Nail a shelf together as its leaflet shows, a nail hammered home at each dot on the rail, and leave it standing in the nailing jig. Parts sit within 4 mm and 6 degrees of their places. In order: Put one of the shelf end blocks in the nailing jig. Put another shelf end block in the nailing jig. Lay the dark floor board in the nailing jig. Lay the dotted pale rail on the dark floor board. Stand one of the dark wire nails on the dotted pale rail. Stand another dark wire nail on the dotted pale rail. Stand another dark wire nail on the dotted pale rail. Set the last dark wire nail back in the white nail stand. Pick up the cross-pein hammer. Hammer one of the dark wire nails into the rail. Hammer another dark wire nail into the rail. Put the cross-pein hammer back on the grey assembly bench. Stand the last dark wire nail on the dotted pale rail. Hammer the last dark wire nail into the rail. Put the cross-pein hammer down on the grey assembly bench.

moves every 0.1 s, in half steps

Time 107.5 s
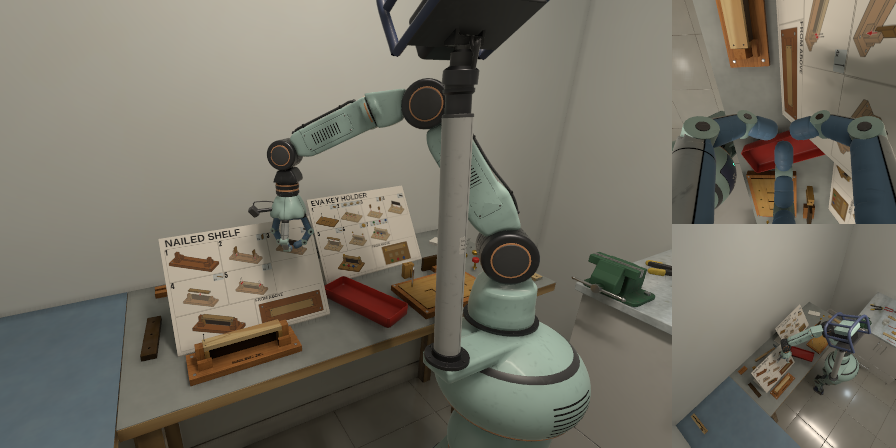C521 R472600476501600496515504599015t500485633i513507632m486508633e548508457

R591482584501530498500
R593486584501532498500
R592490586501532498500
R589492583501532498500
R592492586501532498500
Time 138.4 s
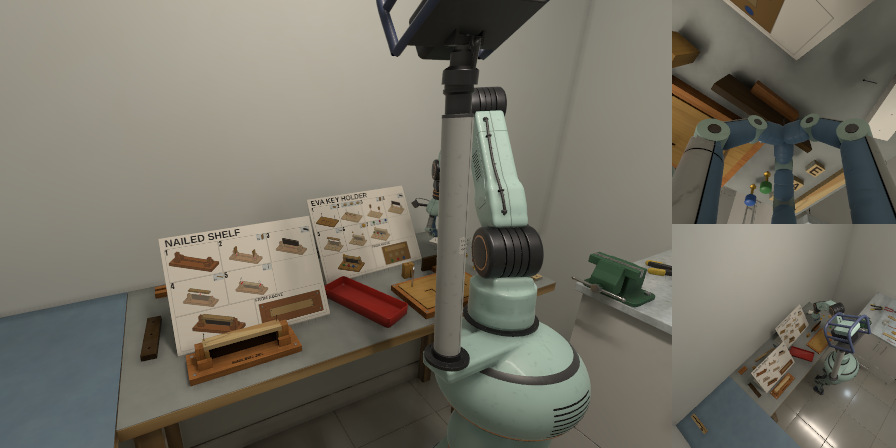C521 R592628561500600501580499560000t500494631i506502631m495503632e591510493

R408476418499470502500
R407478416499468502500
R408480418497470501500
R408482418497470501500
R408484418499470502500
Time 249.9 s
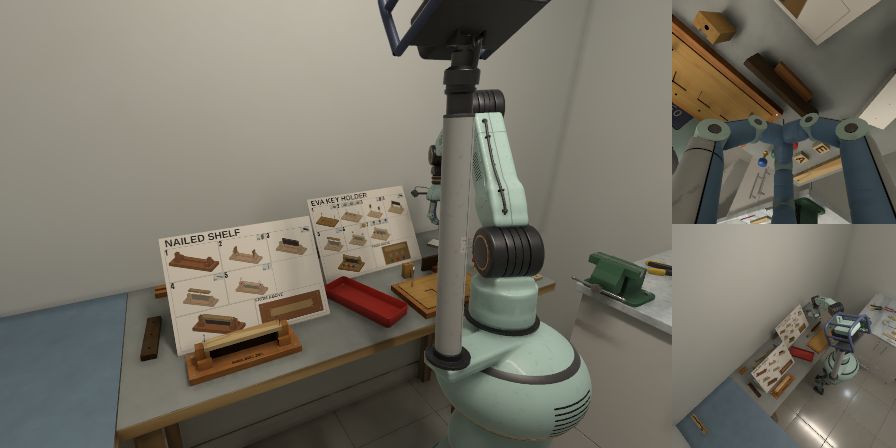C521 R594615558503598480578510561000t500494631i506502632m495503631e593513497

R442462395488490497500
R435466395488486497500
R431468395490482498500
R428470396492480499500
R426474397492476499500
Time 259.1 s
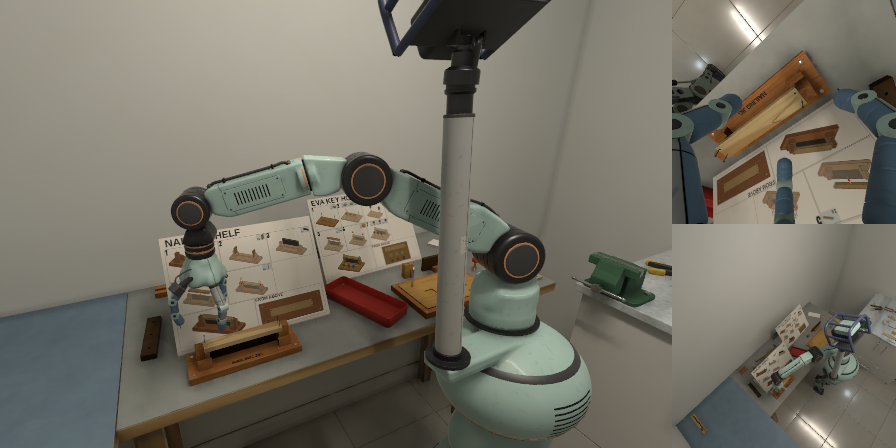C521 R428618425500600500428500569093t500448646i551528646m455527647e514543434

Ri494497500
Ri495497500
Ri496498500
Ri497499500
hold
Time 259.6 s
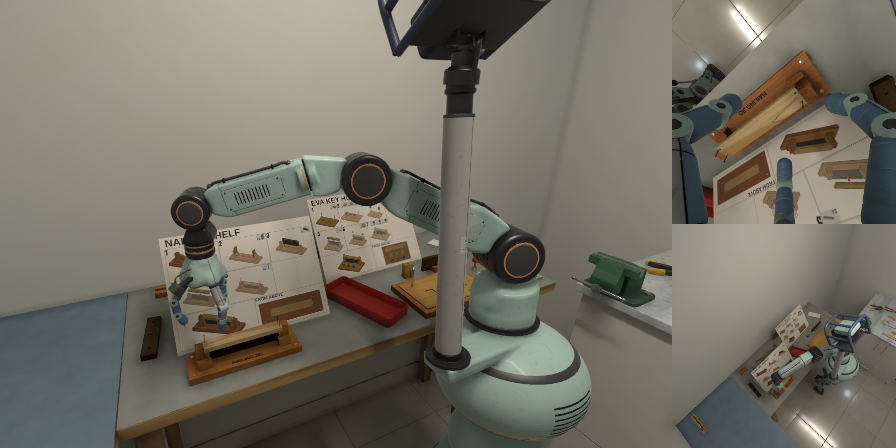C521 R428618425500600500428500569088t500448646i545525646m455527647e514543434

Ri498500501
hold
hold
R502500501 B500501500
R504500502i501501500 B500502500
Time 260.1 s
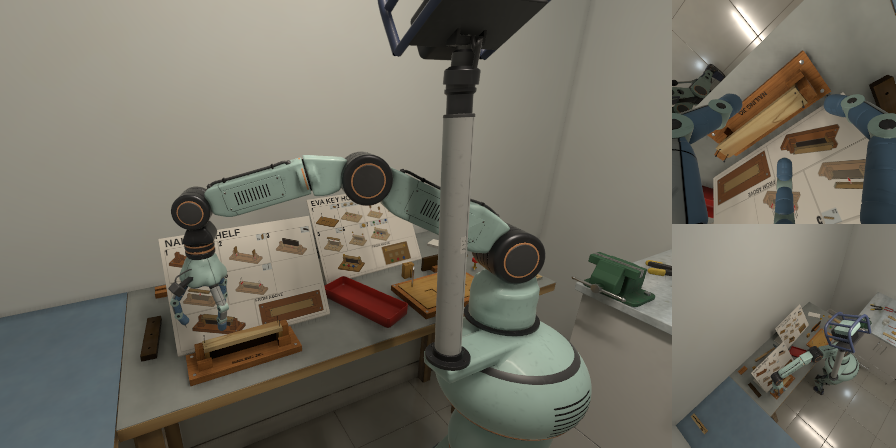C521 R428618425500600500428500569087t500448646i544525647m455527647e514543434

R505500504 B500503500
R507500505 B500505500
R511500505 B500506500
R511502505i501500500 B500507500
R514500508 B500508500
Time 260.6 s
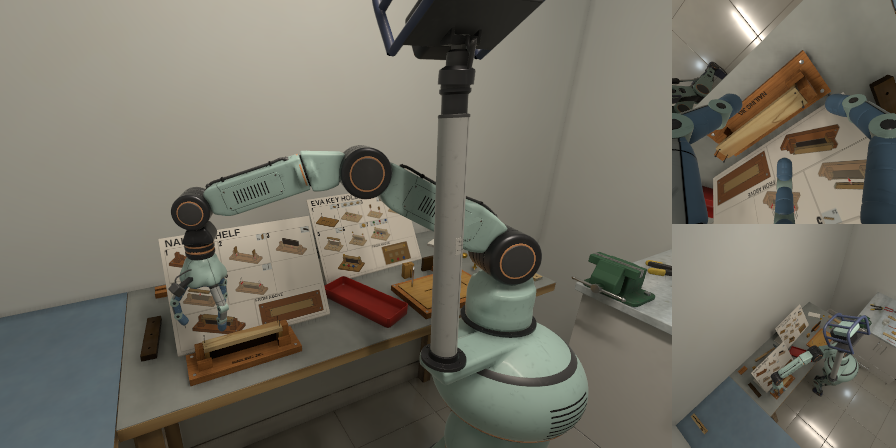C521 R428618425500600500428500569088t500448646i545526647m455527647e513539434

R514498508 B500509500
R518500508 B500509500
R520500508i501501500 B500510500
R521500511 B500512500
R521500511i501501499 B500513500
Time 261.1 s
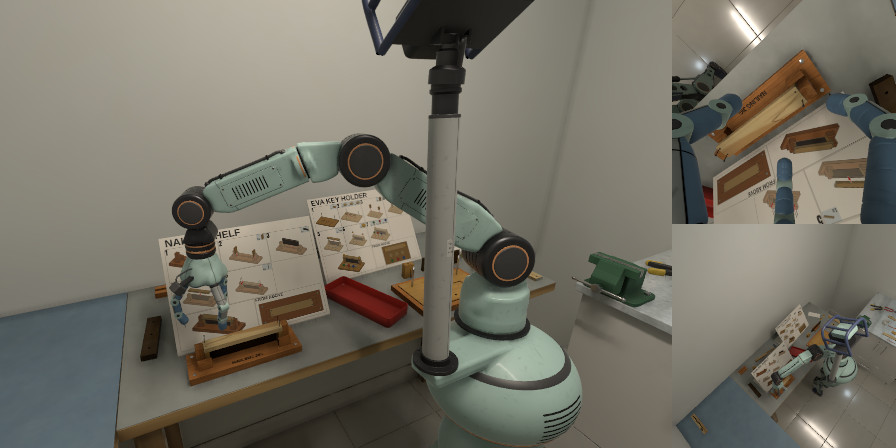C521 R428618425500600500428500569089t500448646i546527647m455527647e512533433

R521502511 B500513500
R525500513 B500514500
R527500513 B500514500
R527498513 B500515500
R527500513i500499501 B500516500
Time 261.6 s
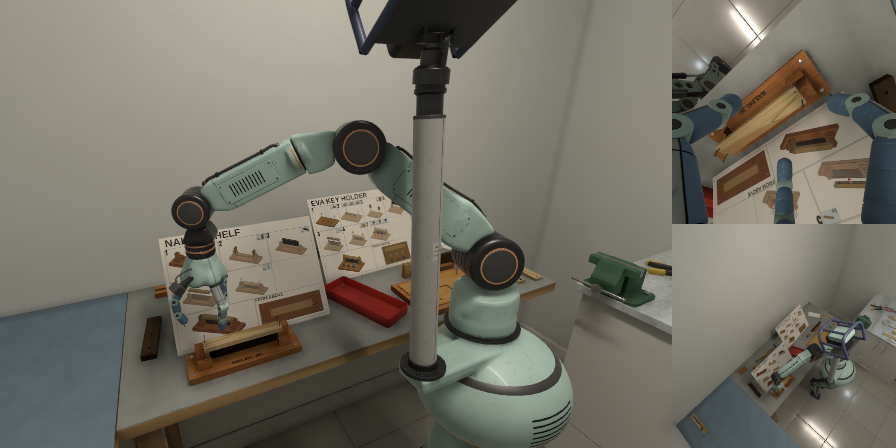C521 R428618425500600500428500569089t500448646i546527646m455527647e510527432

R529500514 B500516500
R529500514 B499516500
R531500515 B499517500
R531498515i499500500 B500517500
R529500514 B500517500
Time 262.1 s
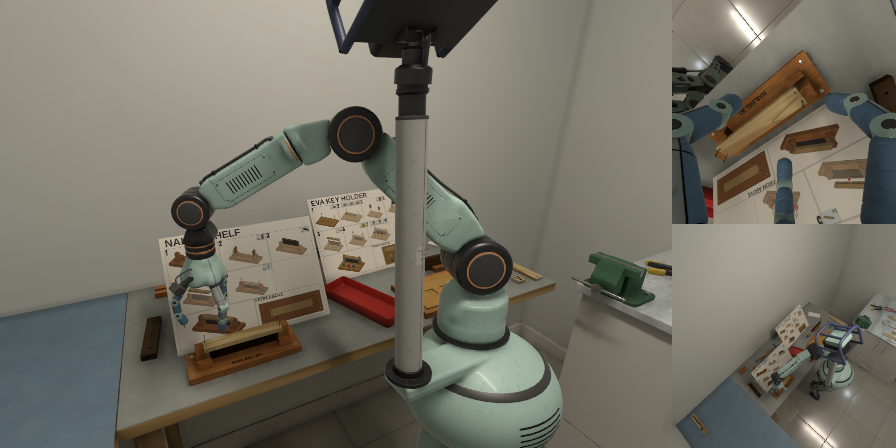C521 R428618425500600500428500569089t500448646i546526647m455527647e508520431

R528500516 B500517499
R531500515 B500517499
R529500514 B500516500
R529498514 B500516501
R529500514 B500516500
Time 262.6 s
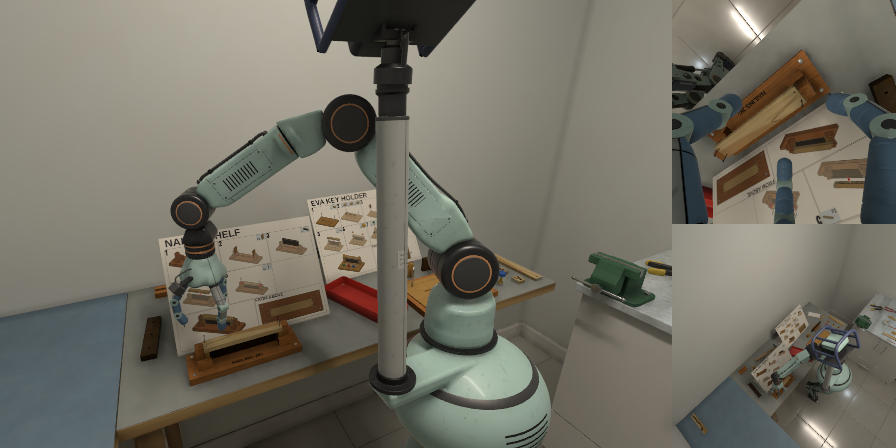C521 R428618425500600500428500569089t500448646i546526647m455527647e505515429

R529500514 B500516500
R527500513 B500515500
R525498513i499500499 B500515500
R525500513 B500514500
R523500512 B500513500
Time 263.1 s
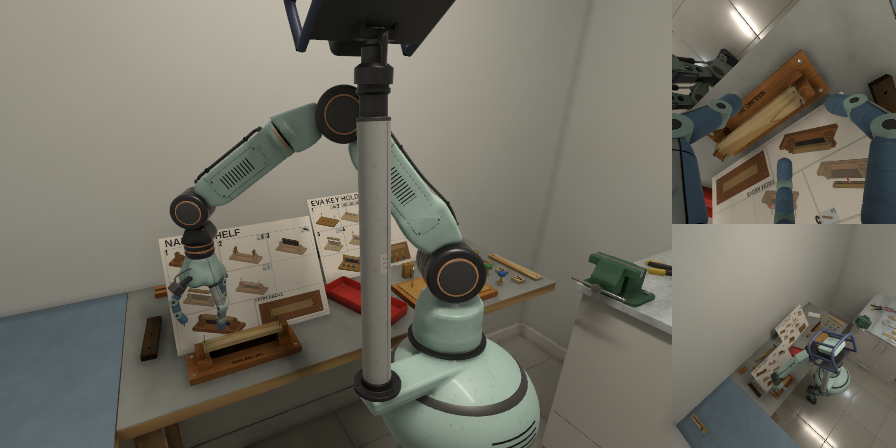C521 R428618425500600500428500569088t500448646i545526646m455527647e503511427

R523500512 B500513500
R521500511 B500512500
R518500510 B500511500
R518500508i501500501 B500510500
R517500507 B500509500
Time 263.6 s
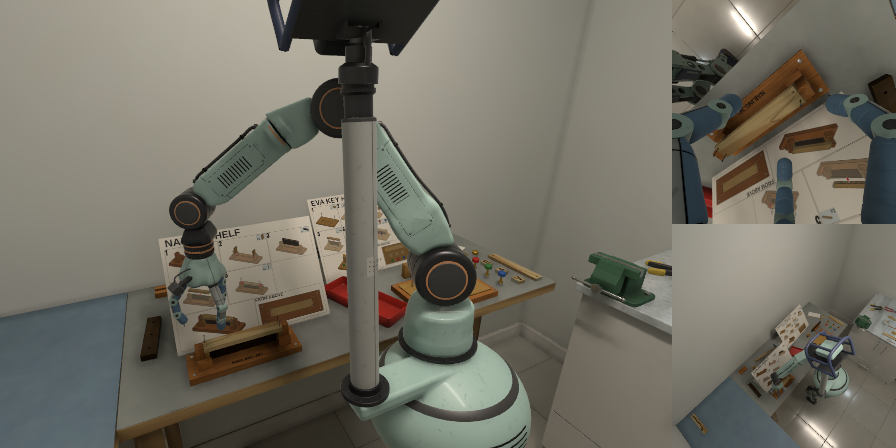C521 R428618425500600500428500569089t500448646i545526646m455527647e501509426

R513500505 B500507500
R512500507 B500507500
R510500506 B500506500
R507500503 B500505500
R506500502 B500503500
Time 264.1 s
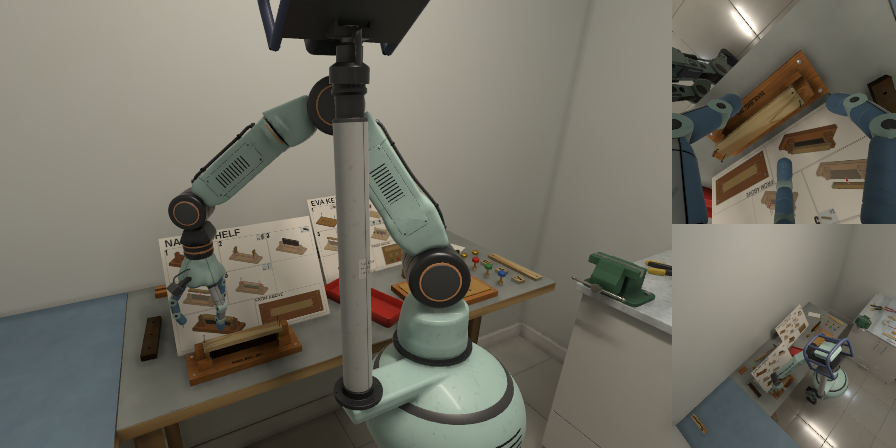C521 R427618425500600500428500569089t500448646i546526647m455527647e500507425

R506498502 B500502500
hold
hold
R496502500500516500500
R491504501500530500500
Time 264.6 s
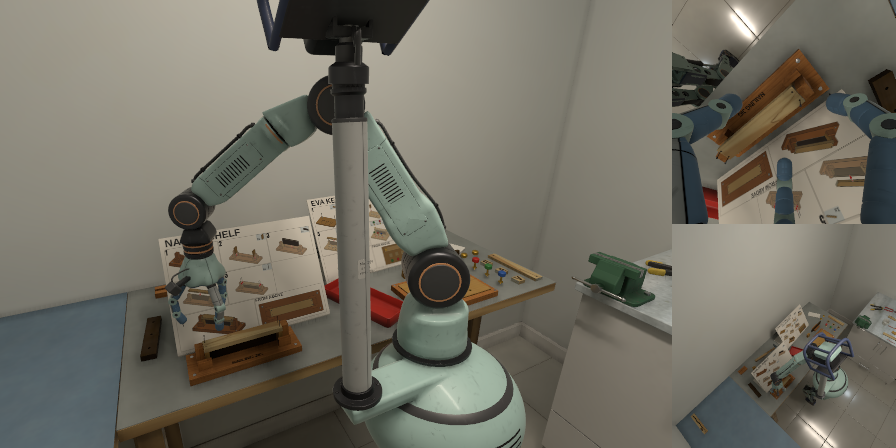C521 R427618425500600500434500575089t500448646i546526647m455527647e500507425

R489506500500536500500
R491506501500536500500
R491506501500536500500
R491506501500538500500
R491504501500536500500
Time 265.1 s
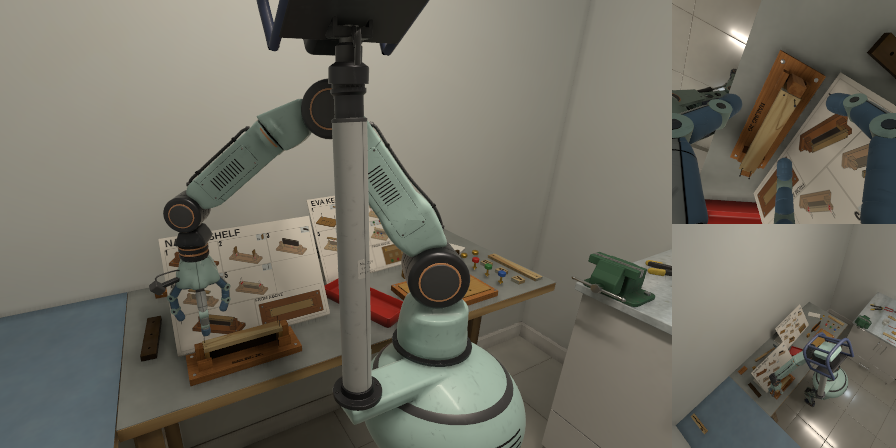C521 R425620425500600500463500593089t500448646i546526647m455527647e497509425

R489504500500536500500i499500499
R489506500500536500500
R491506501500536500500
R491506501500536500500
R489504500500538500500i501500500
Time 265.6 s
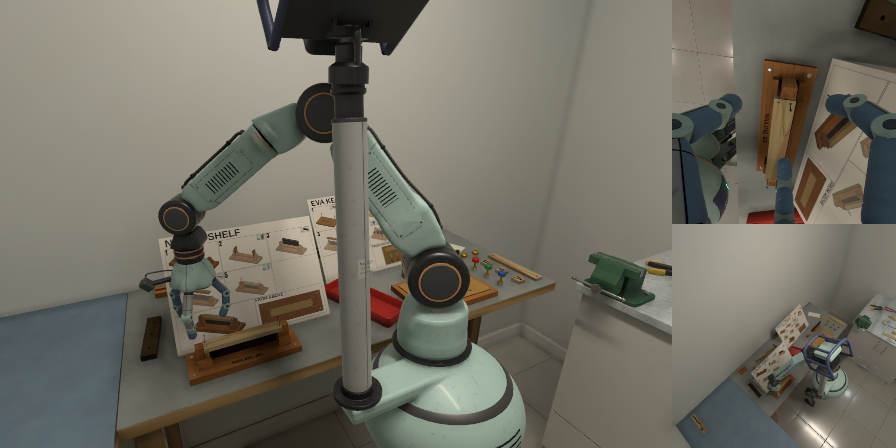C521 R422621425500600500494500600088t500448646i545526646m455527647e494511425

R489504500500536500500
R491506501500536500500i501500501
R491506501500536500500
R491504501500536500500
R489504500500536500500
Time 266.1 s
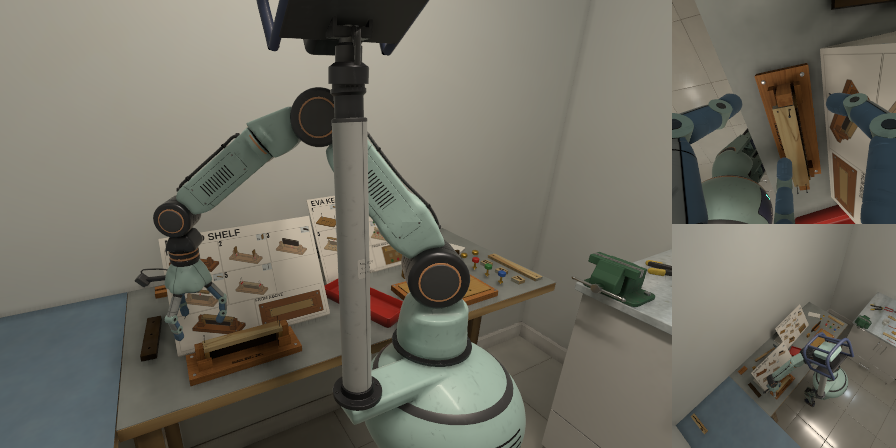C521 R419623425500600500532500595089t500448646i546526647m455527647e492512425

R489506500500536500500
R491506501500536500500
R491506501500536500500
R491504501500536500500
R491504501500534500500
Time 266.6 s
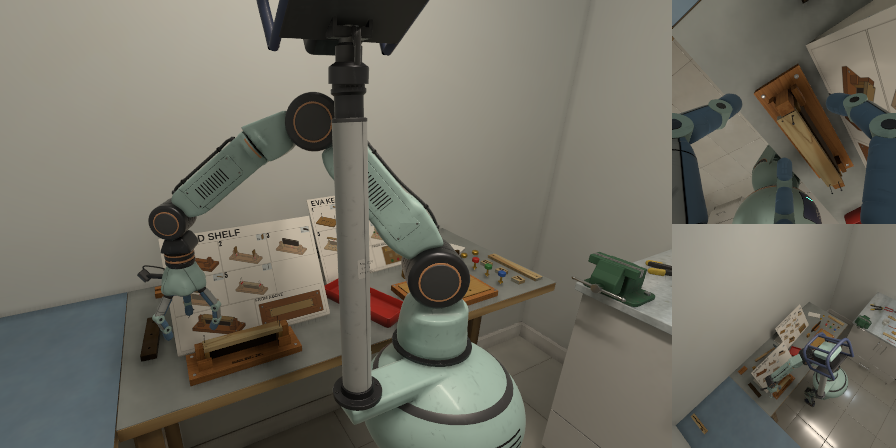C521 R416624425500600499562500579089t500448646i546526647m455527647e490514425

R494504500500522500500
hold
hold
hold
R489500485
R476502470
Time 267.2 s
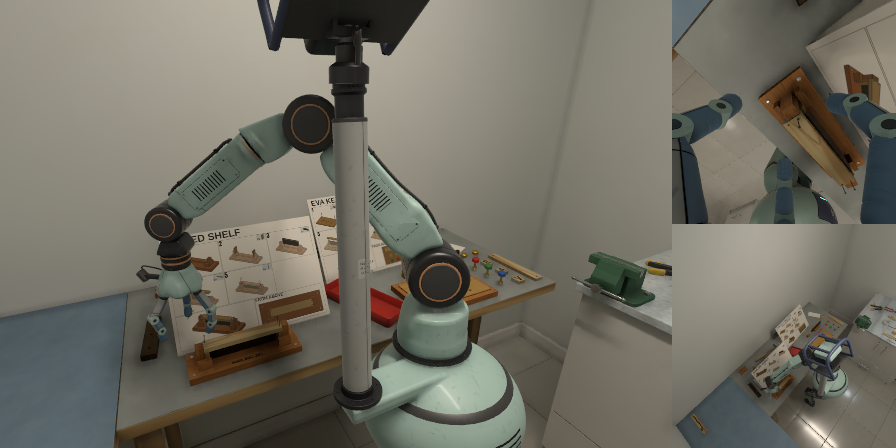C521 R414625423500600499567500574089t500448646i546526647m455527647e488515424

R470502464i499500499
R472502464
R473502465
R472502464
R470502464
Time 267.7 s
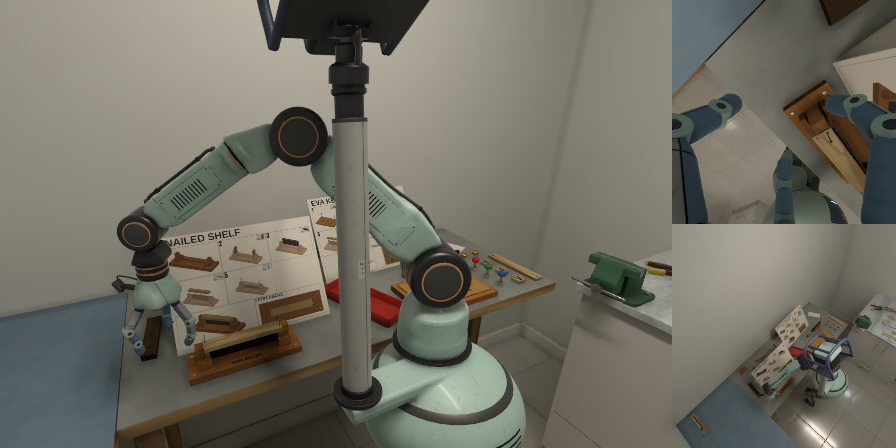C521 R406625413500600500567500574088t500448646i545526646m455527647e483520420

R470502464
R473504467i501500501
R473508467
R477518471
R483528478
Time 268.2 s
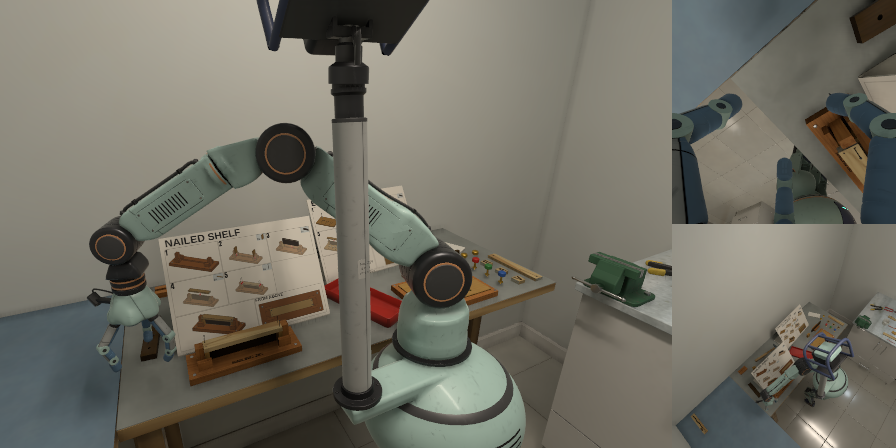C521 R399628405500600500567500574089t500448646i546526647m455527647e477526415

R488534486
R495540491
R500542496
R499542497
R498540499
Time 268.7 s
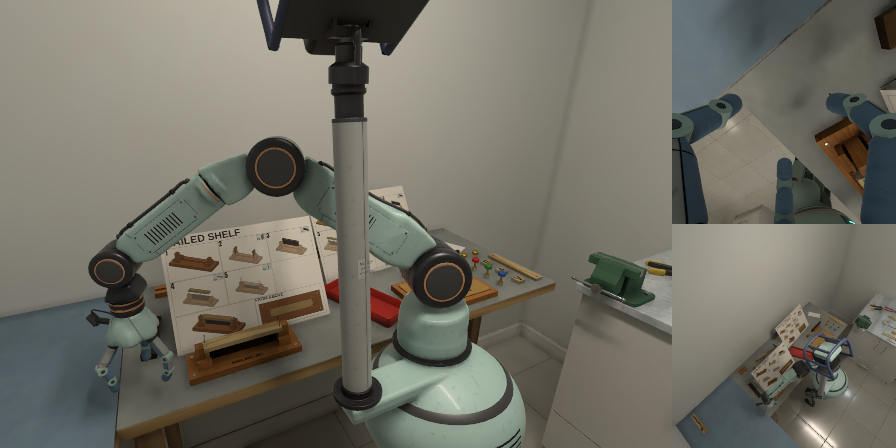C521 R398639403500600500567500574089t500448646i546526647m455527647e472532413

R501540498
R501540498
R499538497
R498524499
hold
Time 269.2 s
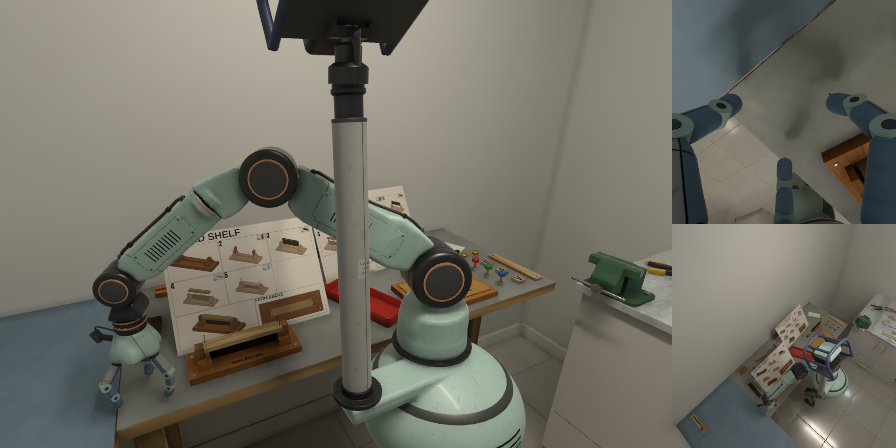C521 R398648402500600499567500574089t500448646i546526647m455527647e469537413

hold
Ri499500499
hold
hold
hold
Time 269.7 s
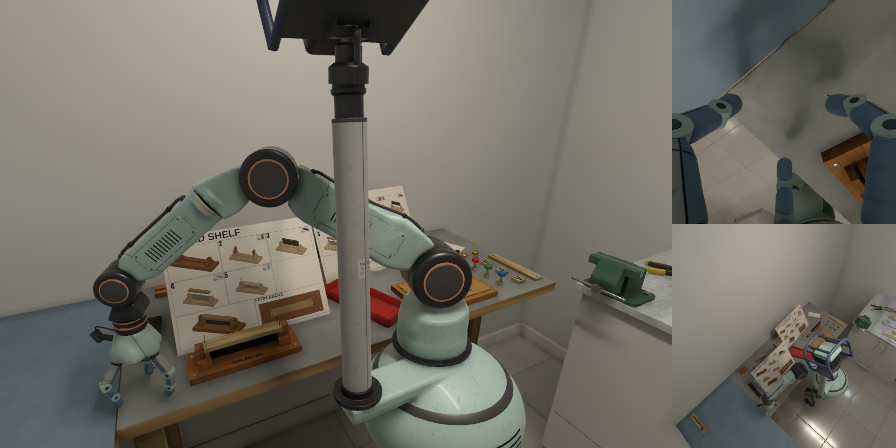C521 R398648403500600499567500574088t500448646i545526646m455527647e469537413

Rt500507500m506496500
Rt500512496i500500501m510493496
Rt500512494m510494494
Rt500511491m511493489
Rt500512490i499499500m509495491
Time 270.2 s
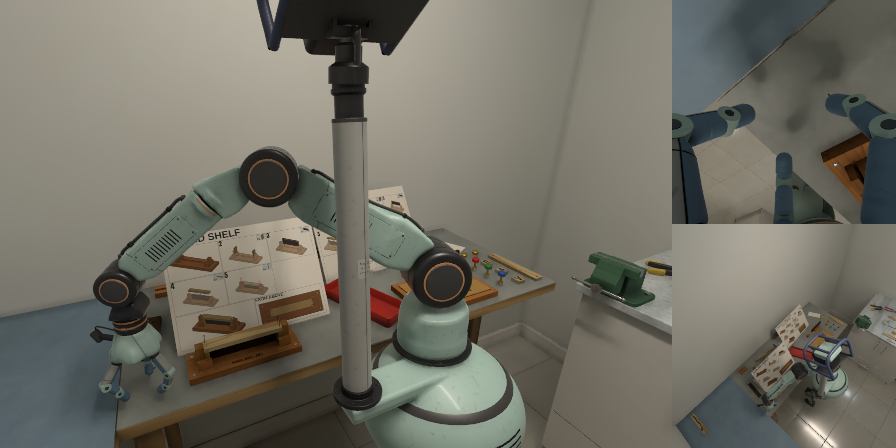C521 R398648403500600499567500574066t500464638i545526647m469518638e469537413

Rt500510497i491494499m505497501
Rt500506502i480488496m510494501
Rt500510501i471484492m517490497
Rt500510498i477487492m518490493
Rt500509496i482489490m514492485
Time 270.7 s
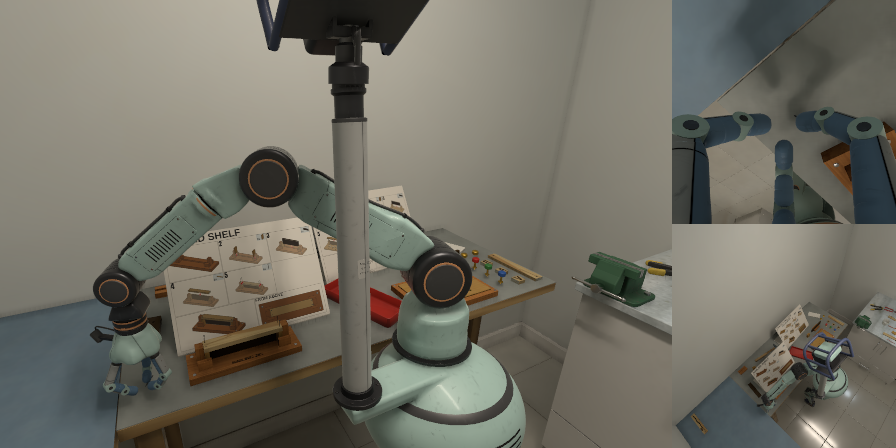C521 R398648403500600499567500574019t500480636i516509639m488507634e469537413

Rt500507492i489493485m509495485
Rt500491498i514508495m484509502
Rt500488501i520512497
Rt500488503i521513500
Rt500495501i513508499
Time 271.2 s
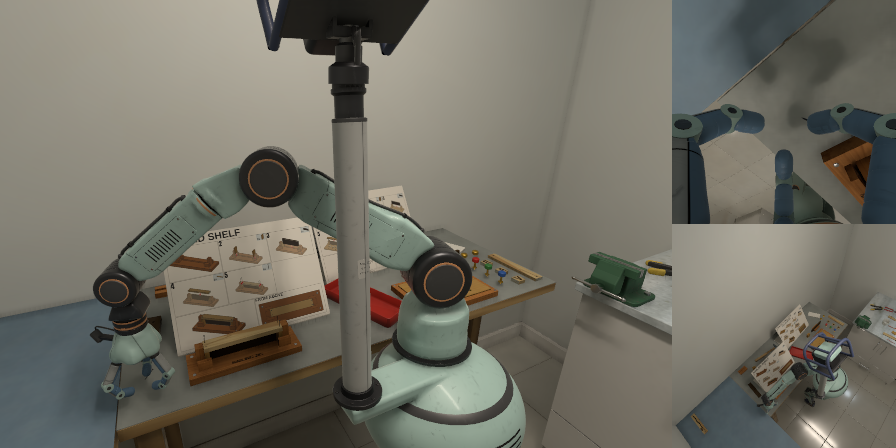C521 R398648403500600499567500574044t500471634i529517630m476514632e469537413

Ri508505500
Rt500500499i503502501
Ri500500501
Ri497498501
Ri496497502
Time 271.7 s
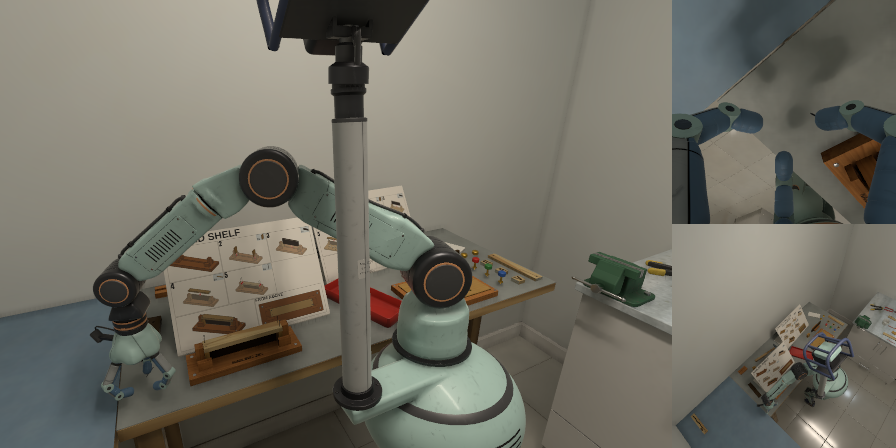C521 R398648403500600499567500574048t500471633i532519631m474515633e469537413

Ri495497502
Ri495497501
Ri495497500
Ri496498500
Ri497498500
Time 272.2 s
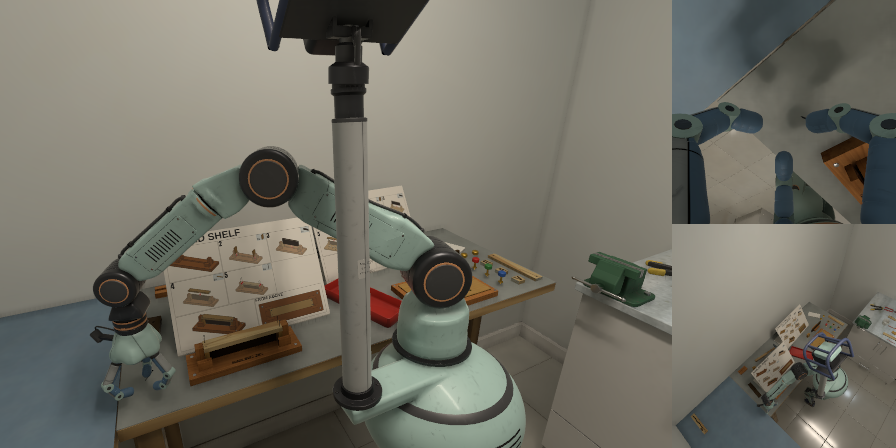C521 R398648403500600499567500574043t500470633i526515633m474515633e469537413

hold
hold
hold
R501510507
R505520515
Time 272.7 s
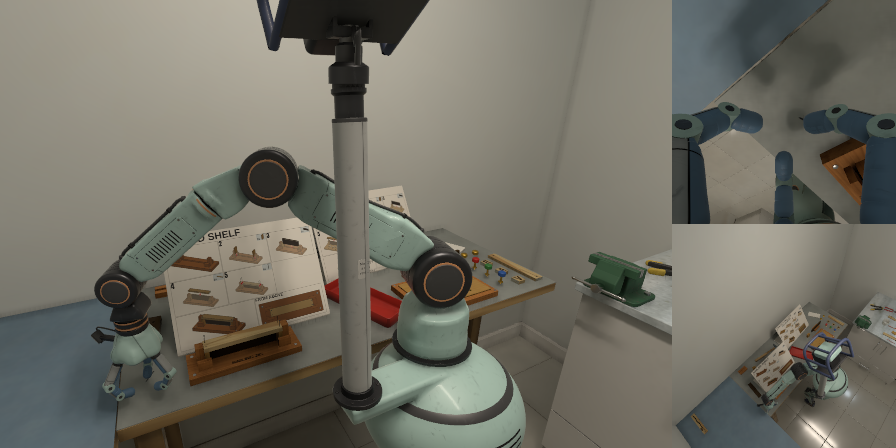C521 R398649403500600499567500574042t500470633i524514633m474515633e469537413

R506524518
R506522518i501501500
R504518510
R502518505
R501516503
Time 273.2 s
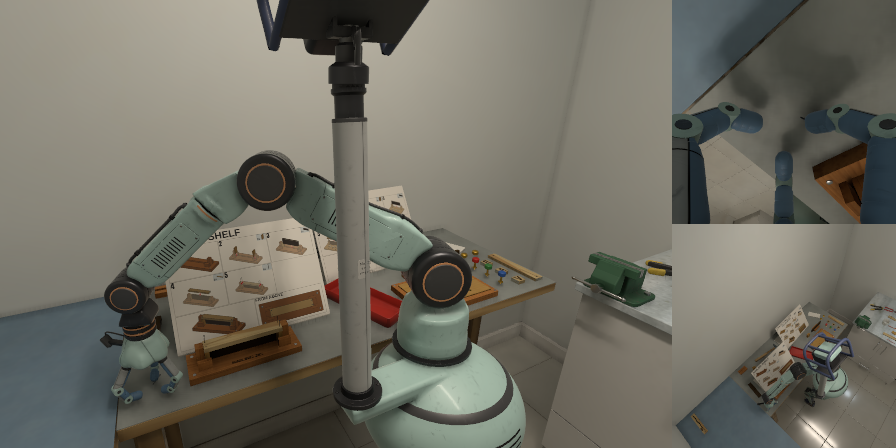C521 R399654407500600499567500574043t500470633i525515633m474515633e468539415

R500514500
hold
R500502500
R500500500
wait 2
R500502500
R500506500
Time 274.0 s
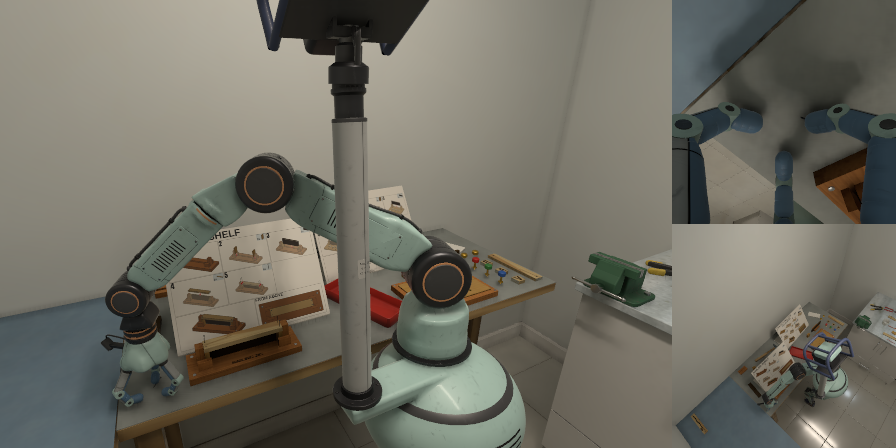C521 R399656407500600499567500574043t500470633i525515633m474515633e467540415

R500506500
R500506500
hold
hold
hold
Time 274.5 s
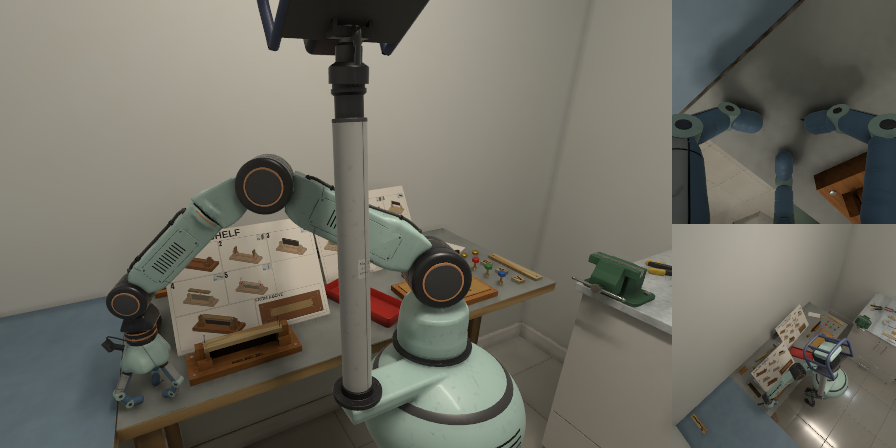C521 R399657407500600500567500574043t500470633i525515632m474515633e467541415

hold
Ri501500501
hold
hold
R498502504
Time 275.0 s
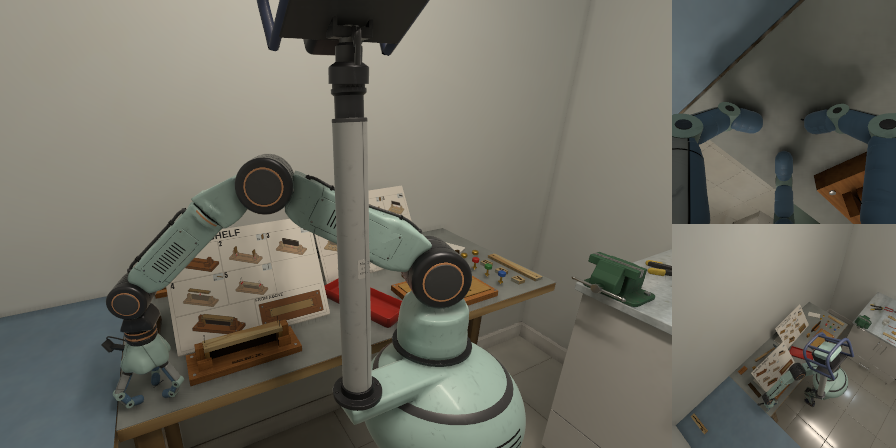C521 R399657407500600500567500574043t500470633i525514632m474515633e467541415

R497502507i502501501
R496502509
R496502509i502502502
R498502510
R498502510
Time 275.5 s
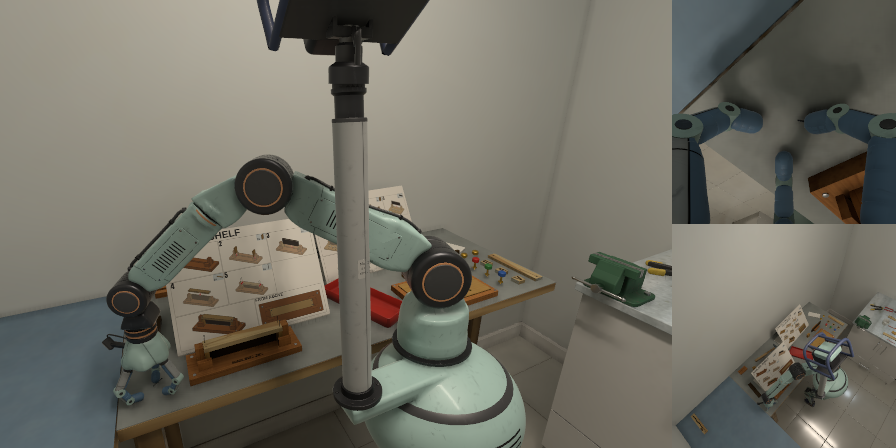C521 R398657409500600500567500574042t500470633i525514632m474515633e467541416

R496502509
R496502509
R498502510i503502502
R499502508
R498502504
